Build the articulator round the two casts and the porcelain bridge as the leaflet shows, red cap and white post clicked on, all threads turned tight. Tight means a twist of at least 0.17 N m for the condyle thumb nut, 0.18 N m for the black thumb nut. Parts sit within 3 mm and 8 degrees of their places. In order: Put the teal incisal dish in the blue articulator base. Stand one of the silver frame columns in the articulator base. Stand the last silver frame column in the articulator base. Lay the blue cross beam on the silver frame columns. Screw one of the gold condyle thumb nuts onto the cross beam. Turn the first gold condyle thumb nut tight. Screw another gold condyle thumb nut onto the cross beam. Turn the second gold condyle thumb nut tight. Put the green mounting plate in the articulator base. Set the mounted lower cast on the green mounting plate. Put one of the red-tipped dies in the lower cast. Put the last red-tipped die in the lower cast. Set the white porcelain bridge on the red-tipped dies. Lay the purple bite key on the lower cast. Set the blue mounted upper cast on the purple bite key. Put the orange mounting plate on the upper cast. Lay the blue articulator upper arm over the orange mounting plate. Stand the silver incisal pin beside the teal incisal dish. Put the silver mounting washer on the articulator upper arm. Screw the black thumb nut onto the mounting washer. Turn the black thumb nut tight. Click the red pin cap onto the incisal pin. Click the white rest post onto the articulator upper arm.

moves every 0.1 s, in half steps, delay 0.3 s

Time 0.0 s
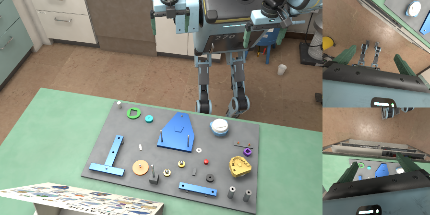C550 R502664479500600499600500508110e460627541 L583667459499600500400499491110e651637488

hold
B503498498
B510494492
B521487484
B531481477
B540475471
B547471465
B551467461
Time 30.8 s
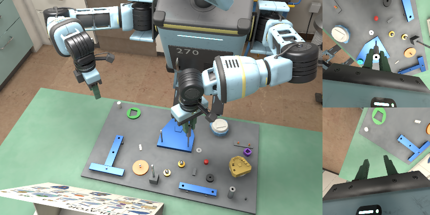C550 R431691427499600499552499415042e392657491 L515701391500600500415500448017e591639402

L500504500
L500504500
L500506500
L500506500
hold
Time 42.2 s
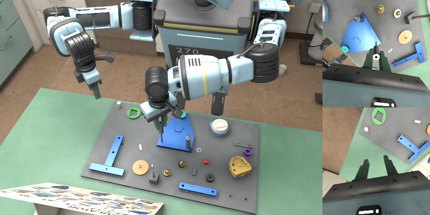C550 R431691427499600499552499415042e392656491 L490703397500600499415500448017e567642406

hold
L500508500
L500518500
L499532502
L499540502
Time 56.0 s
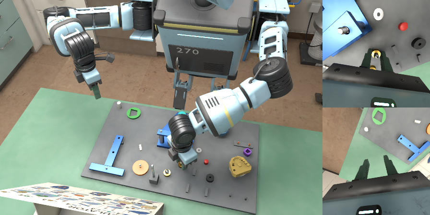C550 R431691427499600499552499415042e392656491 L508731374500600500553500415024e576652401

hold
L500496500
L500490500500498500500
L501478504500490500500
L503464510500478500500
L507448517500458500500
L511434523500438500500e515440511
L512428527500426500500
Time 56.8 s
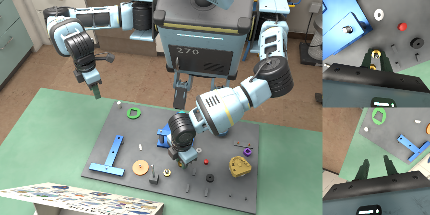C550 R431691427499600499552499415042e392656491 L508729374500600500555500417024e577650401

L511428531500420500500
L512440532500416500500
L512454532502416501500
L512472532502416501500
L512486532501420498500e503458522
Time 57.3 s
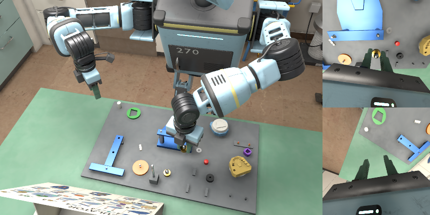C550 R431691427500600499552499415042e392656491 L510712381500600500592500460024e581635404

L511500529501428498500e499464521
L509506524500438500500
L506508515502458501500
L504510508502478501500
hold
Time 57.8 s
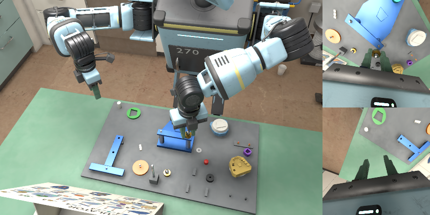C550 R431691427500600499552499415042e392656491 L514705389500600500594500533024e583624409

L500502500500498500500
hold
hold
hold
hold
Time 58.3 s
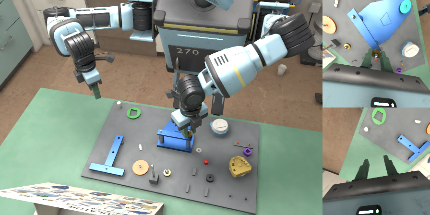C550 R431691427499600499552499415042e392656491 L515707391500600501585500552024e584622410

hold
L499502502
L497506501498500499500
L497510501
L499508502
L500506500
L500506500
L500506500
L500506500
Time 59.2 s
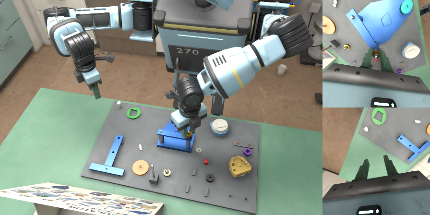C550 R431691427499600499552499415042e392656491 L514709392500600500585500552024e583623410

L500506500
L500508500
L500508500
L500500500
hold
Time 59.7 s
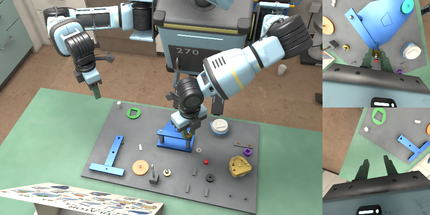C550 R431691427499600499552499415042e392656491 L514710392500600500585500552024e582623410

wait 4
L500500500500546500500
L500502500500592500500
L500502500500612500500
L498502499500612500500
L498502499502610501500
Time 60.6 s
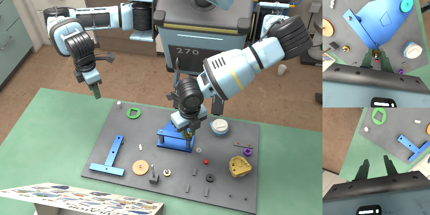C550 R431691427499600499552499415042e392656491 L514711392500600500591500541024e583624409

L498502499502612501500e513524487
L497502501500612500500
L496502501500610500500
L496502501502610501500
L496502501501612503500
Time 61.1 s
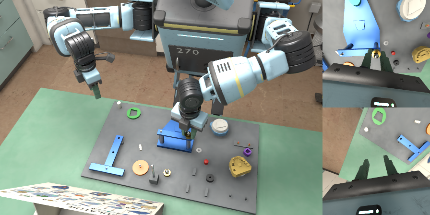C550 R431691427499600499552499415042e392656491 L515711392500600500581500442024e587632405

L495502503501612503500e505522491
L495502503502612501500
L495502503502614501500
L494502504502612501500
L496502505502612501500e502518494
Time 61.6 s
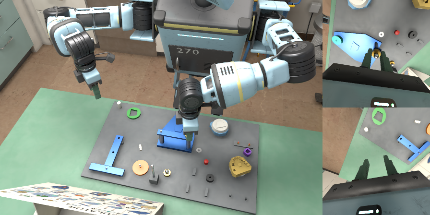C550 R431691427499600499552499415042e392656491 L515711391501600499492500400024e589639402

L496502505502612501500
L496502505502614501500
L496502505502612501500
L498502506502612501500e501514496
L498502506503612499500
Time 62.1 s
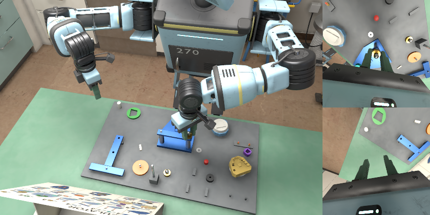C550 R431691427499600499552499415042e392656491 L515711391500600499410500456024e590644400

L498502506503612499500
L498502506503608499500
L498502506503584499500
L500502506503556499512e500502500
L501502504502528501500
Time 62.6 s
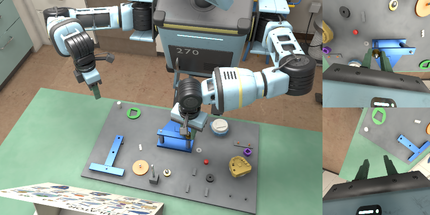C550 R431691427499600499552499415042e392656491 L515711391500600499417500555024e591648399

L499502504500510500500
hold
L500500500500492500500
L501498498500450500500
L500498500500406500500
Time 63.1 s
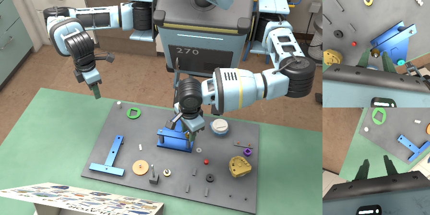C550 R431691427499600499552499415042e392656491 L514711392500600500450500586036e591650399

L500498500500384500500e497486503
L500500500500380500500
L500500500500380500500e496478505
L500502500500380500500
L500498500500380500500
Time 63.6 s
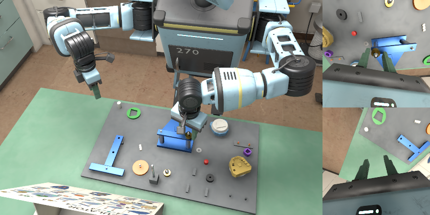C550 R431691427499600499552499415042e392656491 L514711392500600500411500545036e591648399

L500498500499380502500
L500500500500382500500e496476507
L500500500500380500500
L498498499498380499500
L500500500500380500500
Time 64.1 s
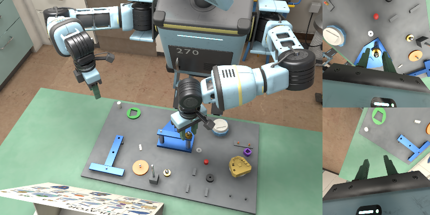C550 R431691427499600499552499415042e392657491 L514711392500600500420500440036e590644400

L501500498500380500500e492474510
L500500500500382500500
L500498500500380500500
L500502500500382500500
L500500500498382499500e490468516
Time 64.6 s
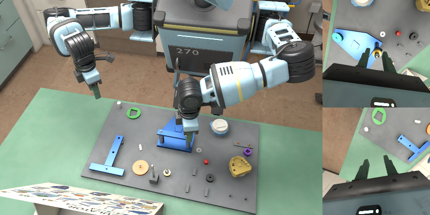C550 R431691427499600499552499415042e392657491 L514711392500600500519500402036e589637402

L500500500500382500500
L500498500500380500500
L500500500500382500500
L500500500500380500500e480466521
L500500500500382500500
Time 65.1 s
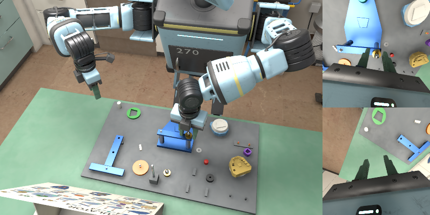C550 R431691427499600499552499415042e392657491 L514711392500600500597500474036e586630406

L500498500500382500500
L502500501501386498500
L500498500500412500500e488488511
L500500500500446500464
L500500500500474500500e501502498
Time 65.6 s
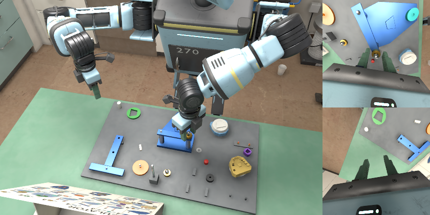C550 R431691427499600499552499415042e392656491 L514711392500600500566500575036e581622411

hold
hold
L499500502500500500500
hold
hold
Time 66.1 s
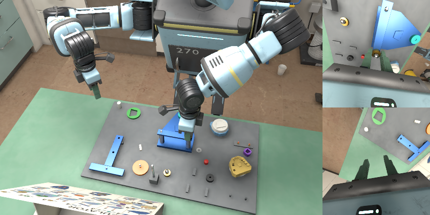C550 R431691427499600499552499415042e392656491 L515711392500600500525500597024e580620412

L499500502500550500500
L499502502500600500500
L499502502502618501500
L499502502502620501500
L498502499500622500500
L499502497500620500500
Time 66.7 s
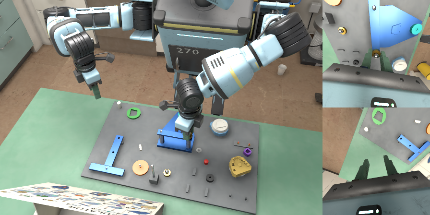C550 R431691427499600499552499415042e392656491 L515711392501600500557500582023e582623410

L499502497499620502500
L498502499499620502500e511526487
L496502499502620501500
L496502499502620501500
L496502501501620503500
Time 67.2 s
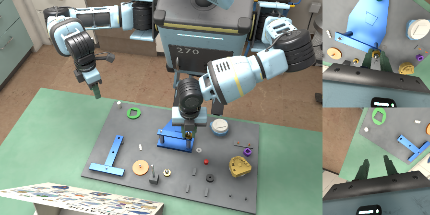C550 R431691427499600499552499415042e392656491 L515711392501600500599499485022e587632405

L496502501501620503500e505522491
L495502503502622501500
L495502503502622501500
L495502503502622501500
L494502504502620501500e506522494
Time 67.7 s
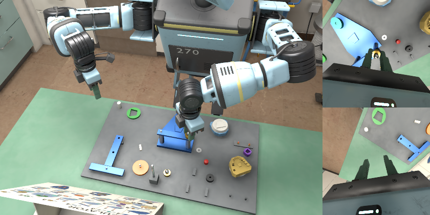C550 R431691427499600499552499415042e392656491 L515711391501600500531500405022e589638402

L496502505502620501500
L496504505504620501500
L498504506504620501500e504518495
L497502508502622501500
L497502508503622499500
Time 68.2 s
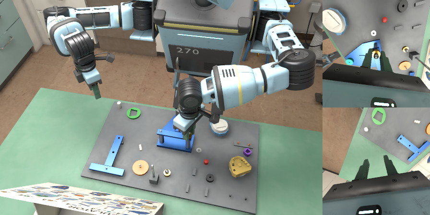C550 R431691427499600499552499415042e392656491 L515711391501600499428500431022e590644400

L498502506503620499500
L498502506503622499500
L500502506503616499500e501510498
L501502504501588498500
L501502504501556498513
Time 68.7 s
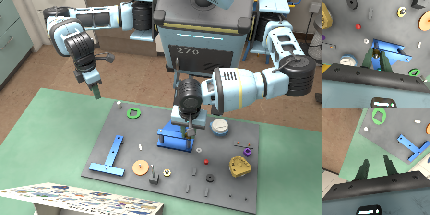C550 R431691427499600499552499415042e392656491 L514711391500600500406500533022e591649399

L501502504502528501500
hold
hold
L500500500499492497500
L500500500499450497500
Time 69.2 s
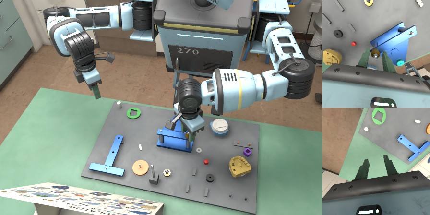C550 R431691427499600499552499415042e392656491 L514711392500600500449500586035e591651398

L500498500500406500500
L500498500500384500500e503484503
L503498499500380500500
L500500500500380500500
L500500500500382500500e501482504
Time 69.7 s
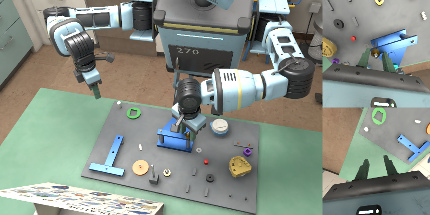C550 R431691427499600499552499415042e392656491 L514711392500600500422500563035e591650399

L500500500500380500500
L500500500500380500500
L500500500500380500500e496480505
L500500500498382499500
L500500500498378499500
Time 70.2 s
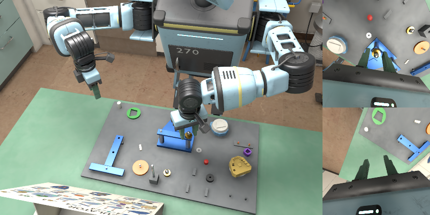C550 R431691427499600499552499415042e392656491 L514711392500600500409500459035e591646400

L500498500499378502500e496476507
L500500500500380500500
L500498500500382500500
L500502500500380500500
L500500500500380500500e490472511
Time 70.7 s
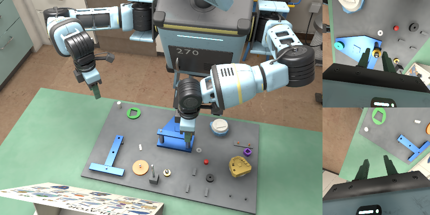C550 R431691427499600499552499415042e392657491 L514711392500600500497500400035e590640401

L500500500500382500500
L500498500498382499500
L500500500500380500500
L500500500500382500500e486470516
L500500500500382500500
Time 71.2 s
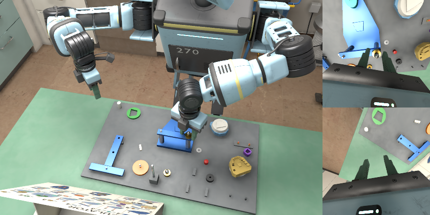C550 R431691427499600499552499415042e392656491 L514711392500600500588500453035e588634404

L500498500500380500500
L500498500500382500500
L500500500500386500500
L500500500500412500500
L500500500501446498465
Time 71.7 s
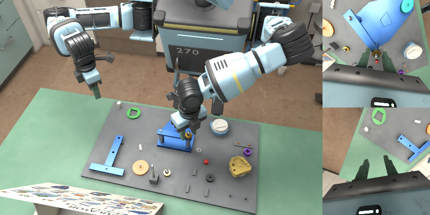C550 R431691427499600499552499415042e392656491 L514711392500600500581500559035e584626408

L500500500500474500500
L500500500500492500500
hold
L502500501500500500500
hold
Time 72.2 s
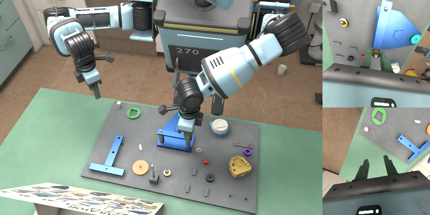C550 R431691427499600499552499415042e392656491 L514711392500600500526500597023e581622411

hold
L502500501500550500500
L500502500500600500500e514522484
L500502500500620500500
L500502500500618500500
L500502500500620500500
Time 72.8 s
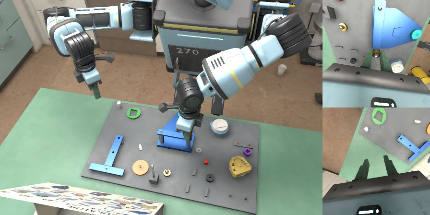C550 R431691427500600499552499415042e392656491 L514711392500600500548500588022e582622411

L500502500500622500500
L498502499500620500500
L498502499500620500500
L498502499500620500500e508522490
L498502499500620500500
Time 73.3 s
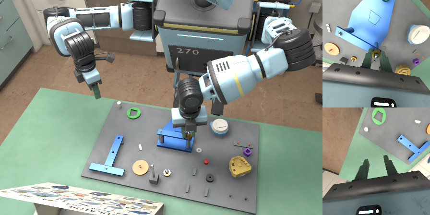C550 R431691427499600499552499415042e392656491 L515711392500600500600500496022e586630406

L498502499500620500500
L496502501500620500500
L496502501500620500500
L496502501502622501500e503522492
L496502501502620501500
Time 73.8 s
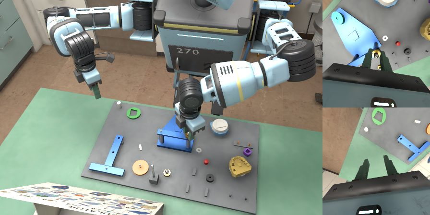C550 R431691427499600499552499415042e392656491 L515711392500600499541500409022e589637402

L495502503502618501500
L497502503502620501500
L497502503502620501500e499516496
L497502503502620501500
L497502503502622501500
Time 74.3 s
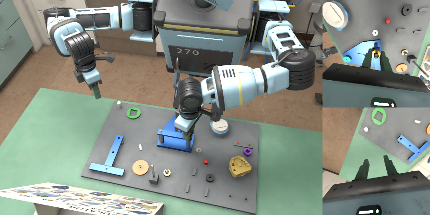C550 R431691427499600499552499415042e392657491 L515711391500600500436500423022e590644400

L497502503502622501500
L499502504502618501500e497514497
L499502504501620498500
L499502504501614498500
L499502504502588501500
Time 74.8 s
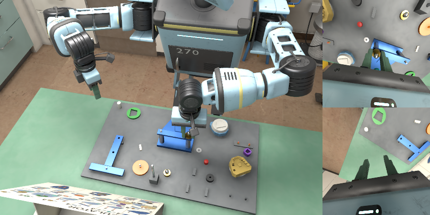C550 R431691427499600499552499415042e392657491 L515711391500600500403500523022e591649399

L499502504502558501513
L499502502500528500500
L499502502500508500500
hold
L500500500500492500500
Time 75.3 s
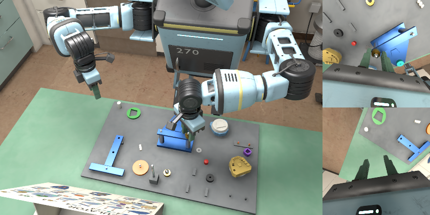C550 R431691427499600499552499415042e392656491 L514711392500600500448500586035e592652398

L500498500500450500500e499490502
L500498500500406500500
L500498500500384500500e497484503
L500500500500382500500
L500500500500380500500e499482504
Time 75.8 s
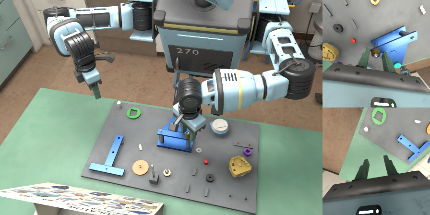C550 R431691427499600499552499415042e392656491 L514711392500600500429500571035e591651398

L500500500500382500500
L500498500500380500500
L498498499499380502500e498478506
L500500500500380500500
L500500500500378500500
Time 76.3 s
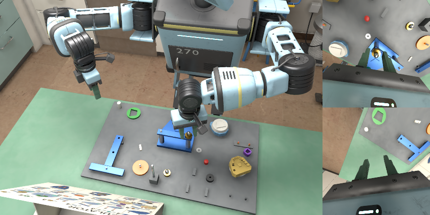C550 R431691427500600499552499415042e392657491 L514711392500600500405500469035e591647399

L500502500500382500500
L500500500500380500500e496476507
L502500501500380500500
L500498500498380499500
L500500500500382500500
